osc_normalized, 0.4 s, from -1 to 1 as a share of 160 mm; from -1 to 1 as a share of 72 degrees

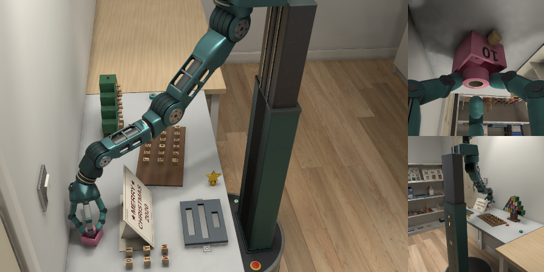R 569 368 61, -7 57 -82, -91 30 28, 30, tips 0 -27 152, 23 13 152, -15 9 149. Base. Camera 421 1322 1228, -16 -75 -64, -98 17 4

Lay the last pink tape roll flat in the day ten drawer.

[0.000, 0.000, 0.000, 0.000, 0.000, 0.000, 0.39, 0.000, -0.037, 0.000, 0.036, 0.022, 0.001, -0.065, 0.035, 0.009, 0.000, 0.000, 0.000]
